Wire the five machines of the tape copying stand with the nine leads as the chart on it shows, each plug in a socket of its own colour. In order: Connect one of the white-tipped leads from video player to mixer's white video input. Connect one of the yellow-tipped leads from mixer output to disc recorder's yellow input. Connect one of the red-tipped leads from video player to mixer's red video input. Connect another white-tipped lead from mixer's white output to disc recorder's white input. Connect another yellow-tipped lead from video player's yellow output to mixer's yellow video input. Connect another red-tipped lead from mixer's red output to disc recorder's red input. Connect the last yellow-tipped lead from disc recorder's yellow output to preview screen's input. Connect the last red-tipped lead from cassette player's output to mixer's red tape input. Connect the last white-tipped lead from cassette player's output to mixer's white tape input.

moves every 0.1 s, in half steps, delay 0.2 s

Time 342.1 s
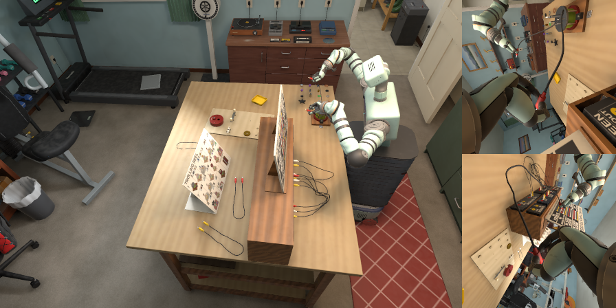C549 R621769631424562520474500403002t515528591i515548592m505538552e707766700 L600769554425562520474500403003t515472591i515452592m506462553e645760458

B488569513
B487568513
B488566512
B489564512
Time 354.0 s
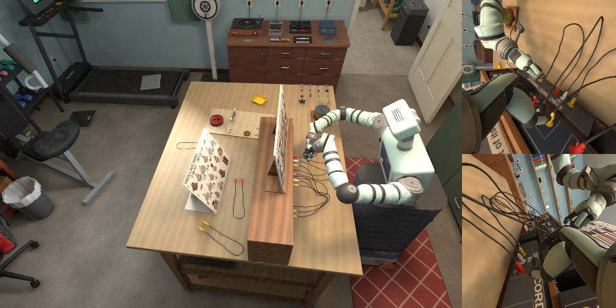C549 R595820516450579465489454412010t515524591i514556592m505537562e677809595 L590800492447582478485465407010t515476590i514444592m506463562e620760411

R531454523524508510500 L519496397527504513500
R529460524528508512500 L518496398527502513500
R529466524531508514500 L518496401525500514500
R529468524531506514500 L516496414524500513500
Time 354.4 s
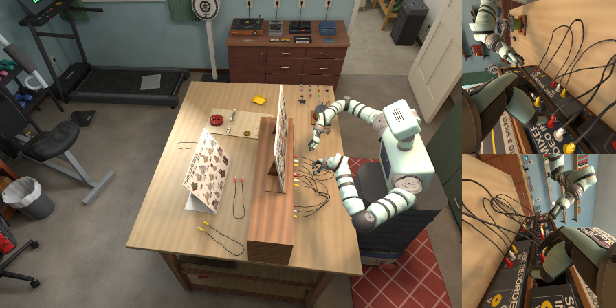C549 R601808522443580480487467406010t515524591i514556592m505537562e681795602 L594799470438578497485484403010t515476590i514444592m506463562e629766381

R529468524531506514500 L513496431518500510500
R527472524528506512500 L509498455513500507500
R524478521524504510500 L506500475
R515484516517502509500 L503500489501498501500
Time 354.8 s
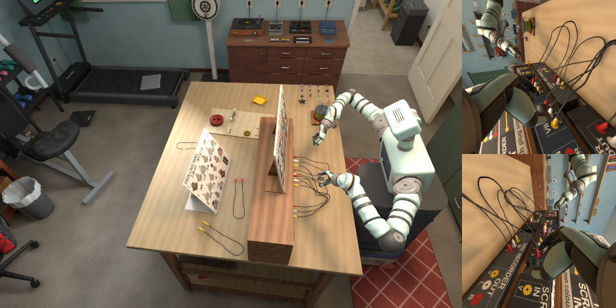C549 R606801527434575502485489402010t515524591i514556592m505537562e686783606 L596797453431572509485498401010t515476590i514444592m506463562e649768358

R510490510510500504500
R507494504504500501500
hold
hold
